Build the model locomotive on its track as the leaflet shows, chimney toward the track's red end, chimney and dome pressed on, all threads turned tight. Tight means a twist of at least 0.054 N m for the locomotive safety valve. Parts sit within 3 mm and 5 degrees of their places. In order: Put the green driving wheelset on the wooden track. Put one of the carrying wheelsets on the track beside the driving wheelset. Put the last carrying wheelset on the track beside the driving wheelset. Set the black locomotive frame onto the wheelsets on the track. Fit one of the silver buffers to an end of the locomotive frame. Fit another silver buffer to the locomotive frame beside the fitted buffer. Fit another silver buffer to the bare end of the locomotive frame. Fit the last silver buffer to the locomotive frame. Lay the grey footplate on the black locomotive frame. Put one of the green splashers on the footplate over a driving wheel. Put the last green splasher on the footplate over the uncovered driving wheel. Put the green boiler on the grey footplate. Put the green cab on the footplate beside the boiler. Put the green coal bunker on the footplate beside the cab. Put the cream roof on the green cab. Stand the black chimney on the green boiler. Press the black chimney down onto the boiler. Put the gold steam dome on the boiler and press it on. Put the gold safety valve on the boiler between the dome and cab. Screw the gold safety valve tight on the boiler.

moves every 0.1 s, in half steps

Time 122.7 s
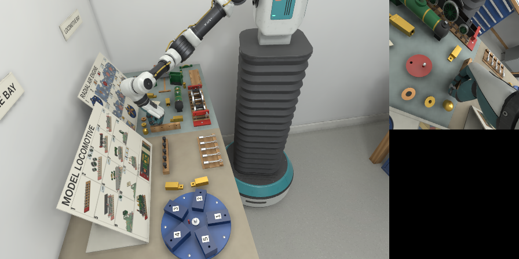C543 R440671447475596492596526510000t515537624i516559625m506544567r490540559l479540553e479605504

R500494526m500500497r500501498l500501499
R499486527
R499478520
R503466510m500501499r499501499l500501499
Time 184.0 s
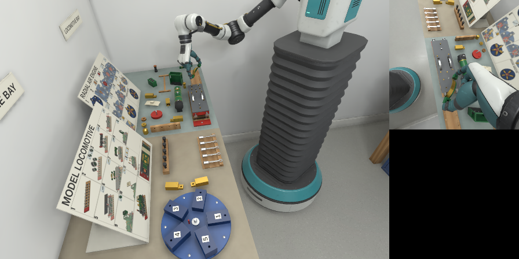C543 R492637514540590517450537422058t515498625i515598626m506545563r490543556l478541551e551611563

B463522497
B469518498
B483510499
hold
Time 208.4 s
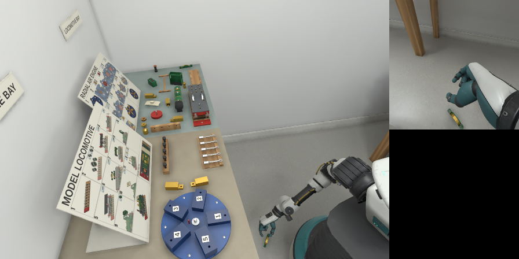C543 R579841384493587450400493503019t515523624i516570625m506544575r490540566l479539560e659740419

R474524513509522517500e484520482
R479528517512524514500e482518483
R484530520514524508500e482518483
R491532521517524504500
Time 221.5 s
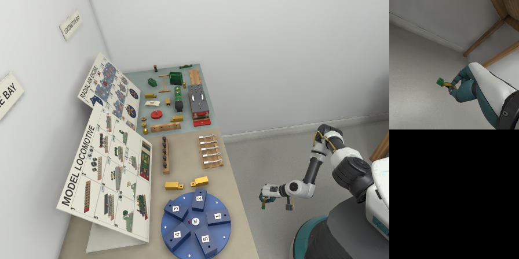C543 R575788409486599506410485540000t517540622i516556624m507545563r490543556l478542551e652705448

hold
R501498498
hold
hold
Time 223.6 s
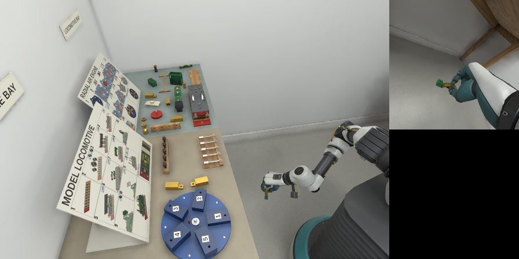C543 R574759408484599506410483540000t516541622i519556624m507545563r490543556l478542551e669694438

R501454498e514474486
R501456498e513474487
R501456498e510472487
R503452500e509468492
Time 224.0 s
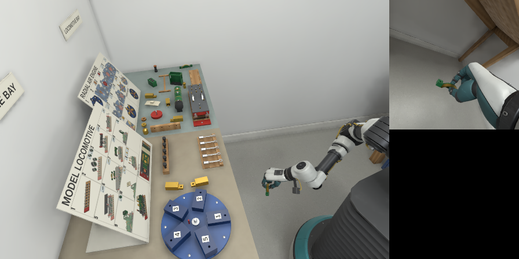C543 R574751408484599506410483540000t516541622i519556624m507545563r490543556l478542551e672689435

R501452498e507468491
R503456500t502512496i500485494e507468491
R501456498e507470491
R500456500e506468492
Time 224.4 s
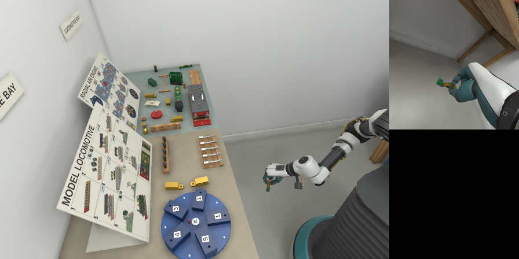C543 R575742408484599506410483540000t516541623i516556624m507545563r490543556l478542551e674682433

R500452500e503466492
R501452498e503464492
R501452498e503466492
R501452498501500498500e504464495
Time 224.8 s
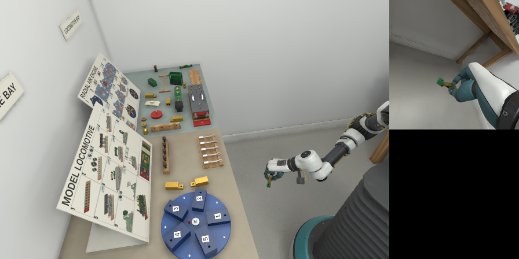C543 R575733408484599506410483540000t516541623i516556624m507545563r490543556l478542551e676676431

R501452498e504464495
R501456498e504464495
R501458498e504464495
R501458498e502464497
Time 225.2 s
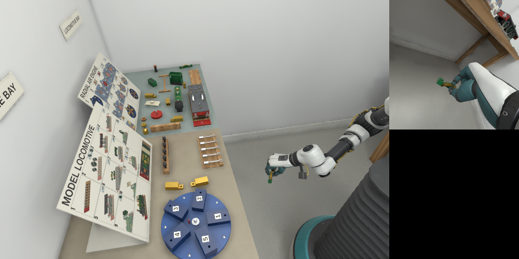C543 R575724408485599506410484540000t516541623i516556624m507545563r490543556l478542551e677669429

R501458498e502464497
R501456498e501462498
R500456497e501462498
R501454498e500462500
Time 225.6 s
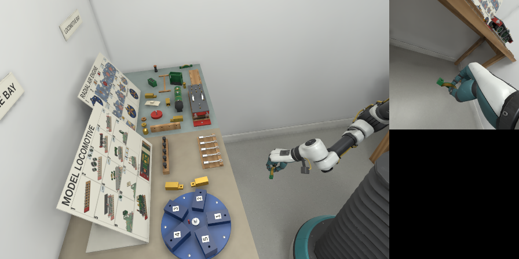C543 R575716408485599506410484540000t516541623i516556624m507545563r490543556l478542551e678662428

R500458500e500462500
R500456500e500460500
R500456497e500460497
R500454497e500460497
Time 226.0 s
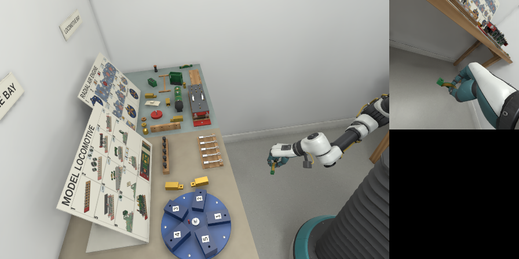C543 R575708409485599506410484540000t516541623i516556624m507545563r490543556l478542551e678654427

R501454498e500458500
R501456498e500458500
R501456498501500498500e500460500
R500456497e498460499
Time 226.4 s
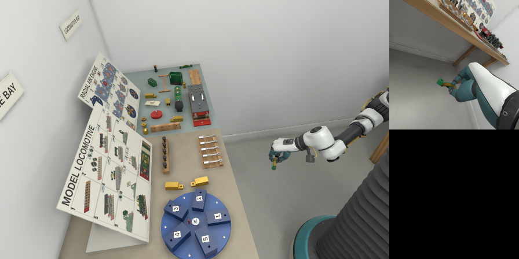C543 R575699409485599506410484540000t516541623i516556624m507545563r490543556l478542551e679646426

R500456497e498458499
R500460497e500458497
R500462497e500458497
R500468497e500462497
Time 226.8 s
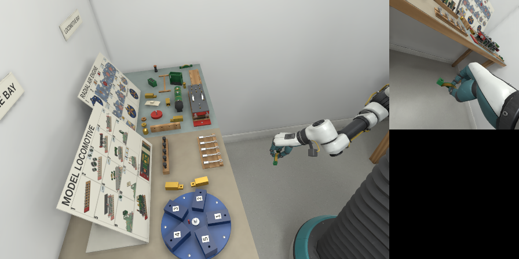C543 R575691409486599506410484540000t516541623i516556624m507545563r490543556l478542551e679638425

R498474499e498470499
R498484499e499480502
R500490497e498490503
R500494497
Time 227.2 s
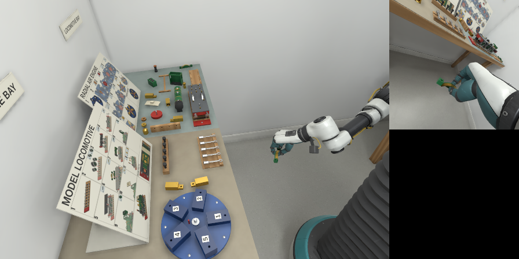C543 R575688409486599507410484540000t516541623i516556624m507545563r490543556l478542551e679634424

hold
hold
hold
R500494497
R500484497e498486506
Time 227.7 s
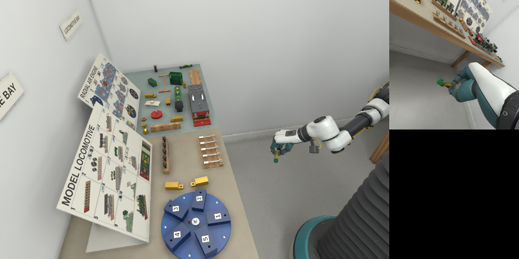C543 R575688409486599507410484540000t516541623i516556624m507545563r490543556l478542551e679634424

R500468497e496472505
R498454499e496458505
R500456497e499454502
R500466497e497462500
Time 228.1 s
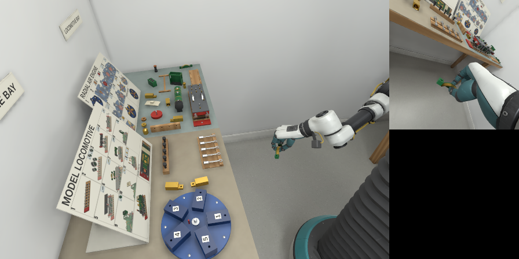C543 R575681409485599506410484540000t516541623i516556624m507545563r490543556l478542551e679628425

R500480497e497478500
hold
hold
hold
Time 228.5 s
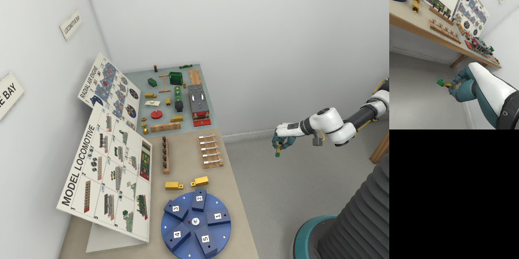C543 R575679409486599507410484540000t516541623i516556624m507545563r490543556l478542551e679625424

hold
hold
R481484492
R458472485
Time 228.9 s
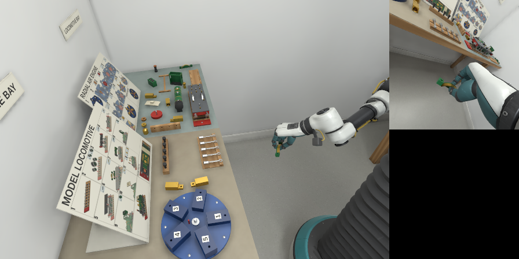C543 R574678409486599506410484540000t516541623i516556624m507545563r490543556l478542551e678625424

R433456478502500501500
R420448472
R410440469504500501500
R408438468
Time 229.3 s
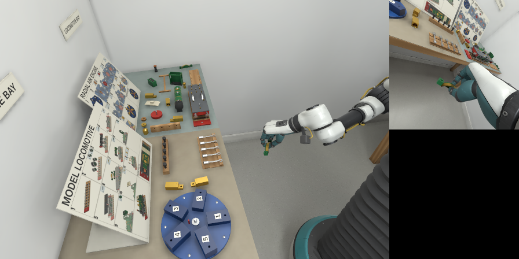C543 R559669404485599508410483540000t516541623i516556624m507545563r490543556l478542551e664631417

R408438468
R408438470503498502500
R417444472
R428450475
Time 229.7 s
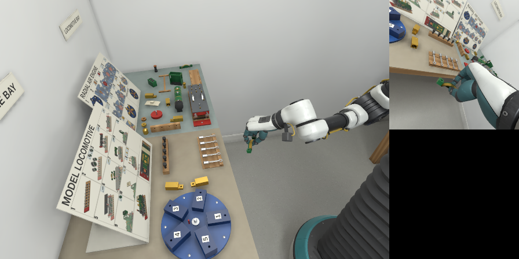C543 R541657398484598509410482539000t516541623i516556624m507545563r490543556l478542551e646633407

R447462480502500501500
R466472488
R485484493t501511496
hold
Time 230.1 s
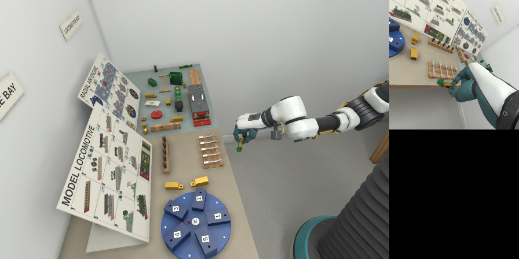C543 R533652395484598510410481539000t516541623i516556624m507545563r490543556l478542551e637632402

hold
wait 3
R502496497
hold
R502496497
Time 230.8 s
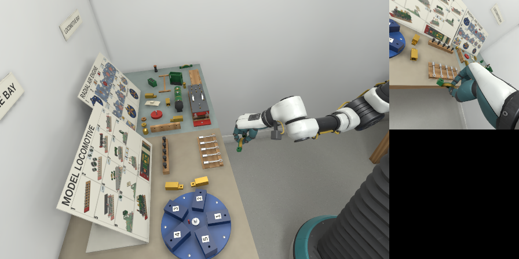C543 R533652395484598510410481539000t516541623i516556624m507545563r490543556l478542551e637632401

hold
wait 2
B500497501
B500491504
B499484507
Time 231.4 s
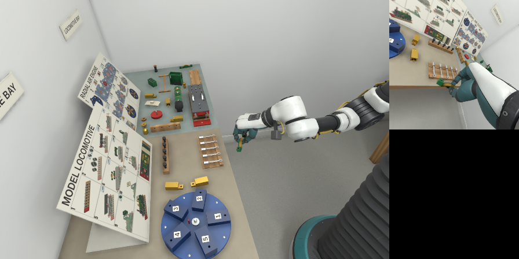C543 R532652395483598510410481538000t516541623i516556624m507545563r490543556l478542551e636632403

B499478510
B499473512
B500467514
B500463516
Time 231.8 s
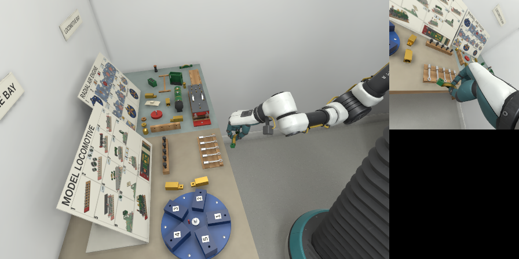C543 R526652401483598509408481535000t516541623i516556624m507545563r490543556l478542551e630632412

B499459518
B499456520
B499453521
B499450521
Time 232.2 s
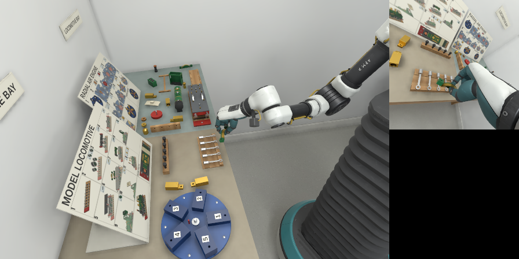C543 R516652409483598508406481529000t516541623i516556624m507545563r490543556l478542551e619632426

B499450522
B500449523
B500450522
B500451521
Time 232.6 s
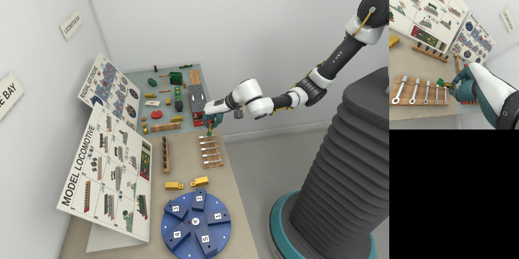C543 R503652419482598507405481523000t516541623i516556624m507545563r490543556l478542551e605632442

B499454520
B499456520
B499460518
B500464516
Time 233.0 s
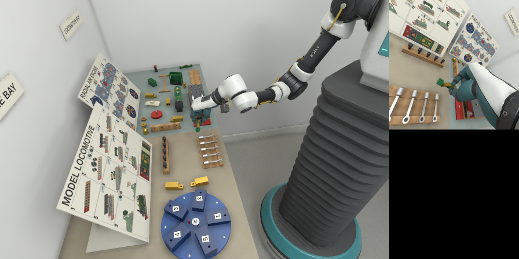C543 R492652426482598506403481517000t516541623i516556624m507545563r490543556l478542551e592632455

B500470513
B499475511
B499480509
B500486506
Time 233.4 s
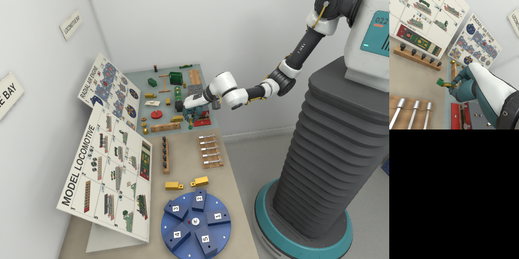C543 R485652430482598505403481514000t516541623i516556624m507545563r490543556l478542551e584632462

B500493503
hold
hold
R495496481
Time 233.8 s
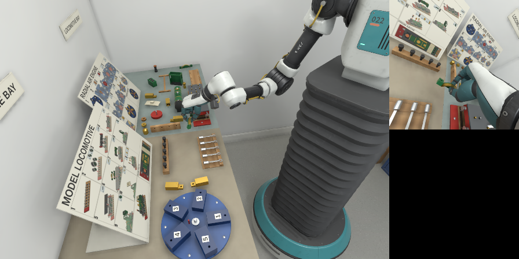C543 R484652430482598505403481514000t516541623i516556624m507545563r490543556l478542551e583632463

R485498468499498502500
R477498464
R477500468500498500500
R475510470500498500500
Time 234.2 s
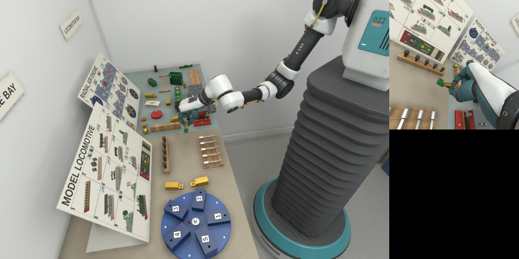C543 R480652424481598505403481513000t516541623i516556624m507545563r490543556l478542551e581632456

R477522468
R482530475500498500500
R488532483
R495542491499498502500
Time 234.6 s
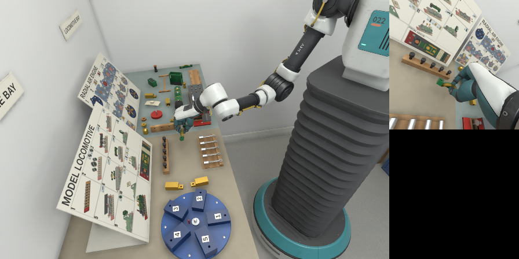C543 R475658419482598505402481511000t516541623i516556624m507545563r490543556l478542551e579631450

R498552493
R500550497
R500538497
R501520498
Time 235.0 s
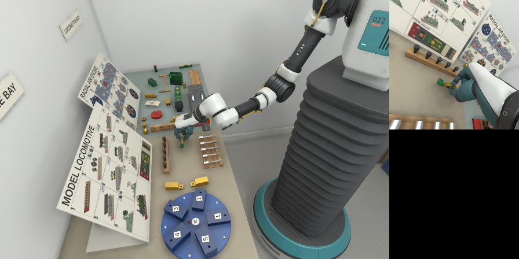C543 R474668418481598504402481511000t516541623i516556624m507545563r490543556l478542551e580632449

hold
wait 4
Ri503484493
R502494501
hold
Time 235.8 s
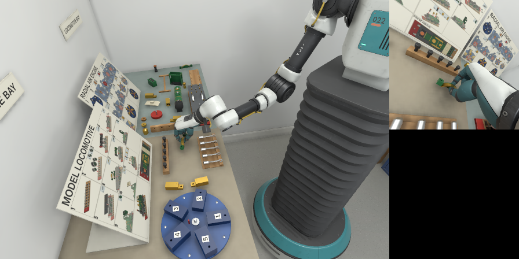C543 R475669418481598504403481511000t516540623i516556624m507545563r490543556l478542551e580632449

hold
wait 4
R503500500
R503504500500502500500
R503508500
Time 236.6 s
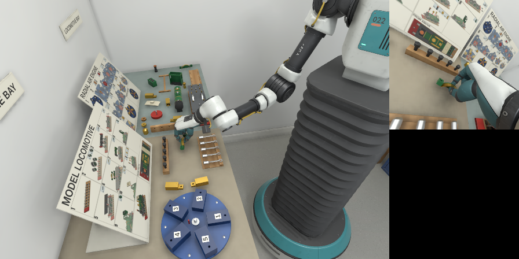C543 R475670418481598504403481512000t516540623i516556624m507545563r490543556l478542551e580632449

R501508498500502500500
R503508500500502500500
R503508500
R503508500498502499500
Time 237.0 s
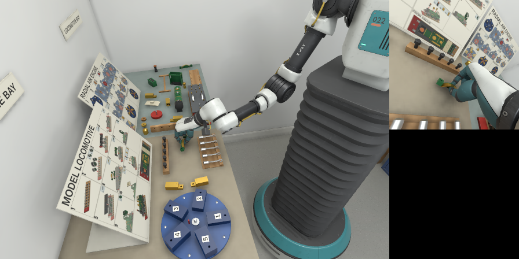C543 R475673418481598504403481513000t516540623i516556624m507545563r490543556l478542551e580632448

R501506498
R501504498
R503504500
hold
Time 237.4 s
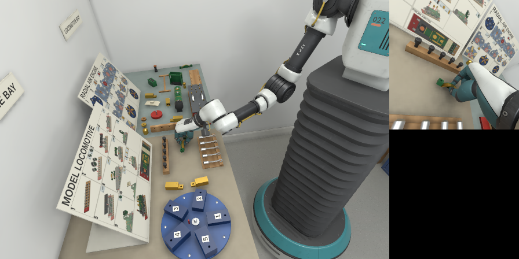C543 R474674418482598504403481513000t516541623i516556624m507545563r490543556l478542551e580632448

R503496500
hold
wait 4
Rt501505498i501492497
Rt500499500i500499500
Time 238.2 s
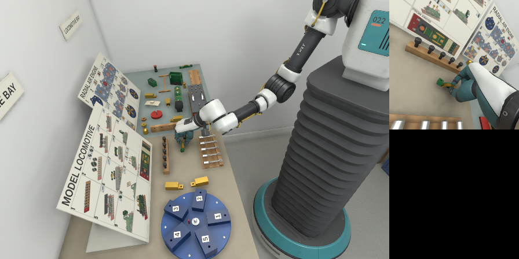C543 R474674418482598504403482513000t516540623i516556624m507545563r490543556l478542551e580632448

Rt500498500i500502500
Rt500496500i500504500
Rt500487501i500511500m500500502r500499502l500499501
Rt500478501i499520500m500501504r500498506l500500503
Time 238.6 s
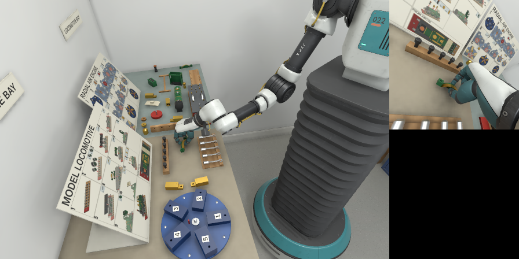C543 R474674418482598504403481513005t516534623i516563624m507545564r490542557l478541551e580632448

Rt500475501i499515501m500500505r500498505l500499504
Rt499477501i499508501m500500506l501497504
R503502500t499481501m499499505r500500502l501498505
Rt499485500m499499505r500500502
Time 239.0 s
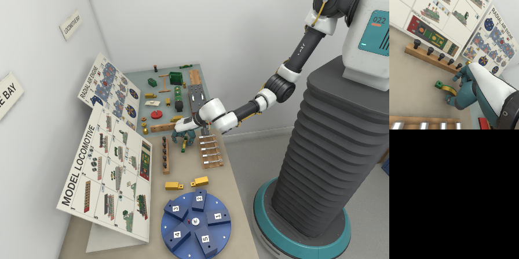C543 R474673418482598503403481513029t515516623i515575625m506545571r490540562l479539557e579631448

Rt499488500m500499504
Rr500500502l500500502
R506504499t499493501r500500502
Rt499495501
R506502499t499496502r500500502
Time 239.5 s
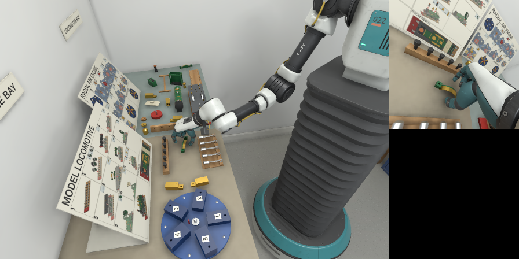C543 R474673418482598503403482513032t515512624i515575625m507544574r490540564l478539560e579631448

R507502501t500498501
R507502501t500499501
R507500501t499499501
Rt499499501
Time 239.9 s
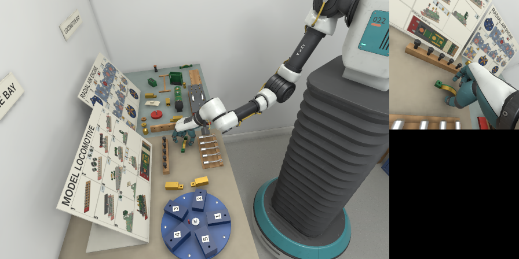C543 R475672418482598503403482513030t515514625i515575625m507544574r490540566l479539560e580632448

R506498499t499500500
R506498499
R506496499t499501499
R504484498
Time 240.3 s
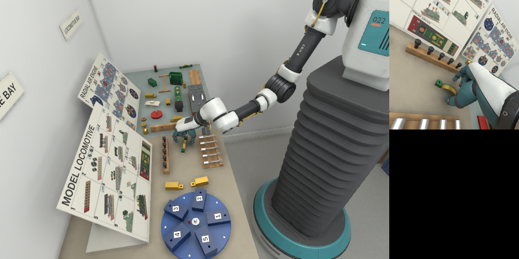C543 R475672418482598504403482513029t515515625i515575625m507544574r490540566l479539560e580632448

R504464498t499502500
R503452500t500502500
R503454500t500502500
R501468498
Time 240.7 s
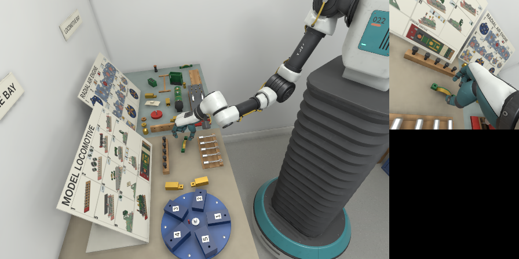C543 R476664418482598504403482513027t514517625i515575625m507544574r490540566l479539560e580632449

R501482498
hold
hold
hold
R503478500500498500500t501489500i500512500
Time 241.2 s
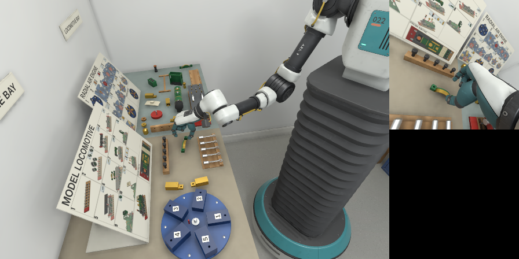C543 R475663418482598504403482513027t515517625i515575625m507544574r490540566l479539560e579632449

R503460500500496500500t501477500i500524500
R501450498500490500500t500472498i500528498
R501454498501482498500
R502464501502476497500t500490498
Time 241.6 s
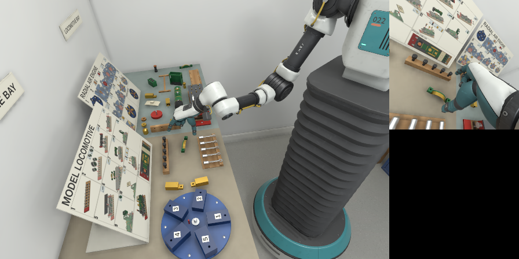C543 R475655418482598503402482507067t515491624i515603624m507544574r490540566l479539560e578631451

R502478501502474497500
R503486500501470498500
R503486500501466498500
R503488500502462497500
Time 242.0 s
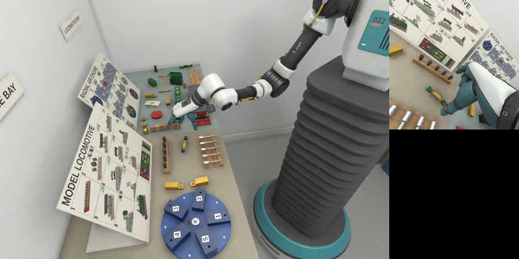C543 R475652418484599501402484486071t515488623i515605624m507544574r490540566l479539560e576630458

R503490500502460494500
R501492498502460494500
R500490500502460497500
R500494500502460497500
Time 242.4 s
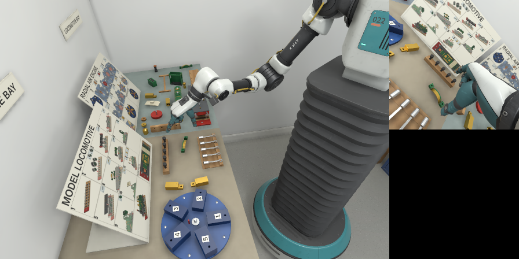C543 R475651418487599499410488459071t515488623i515605624m507544574r490540566l479539560e572627466

R503494500501460496500
R503496500501460496500
R501496498501460496500
R501498498502460497500
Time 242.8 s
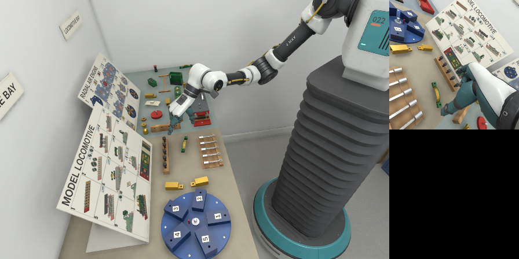C543 R476651418490599497425491435071t515488623i515605624m507544574r490540566l479539560e567622472

R501498498502460497500
R501500498502460497500
R501502498501460496500
R503506500501460496500
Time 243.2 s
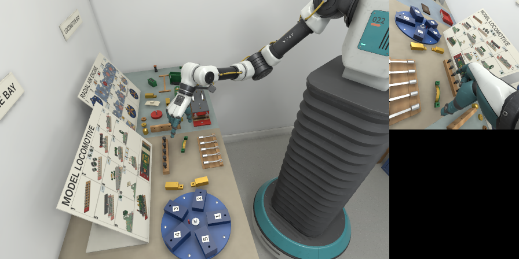C543 R476652418494600496446494416071t515488623i515605624m507544574r490540566l479539560e561618474

R503508500504460495500
R501508498502464497500
R501510498501468496500
R503514500502472497500
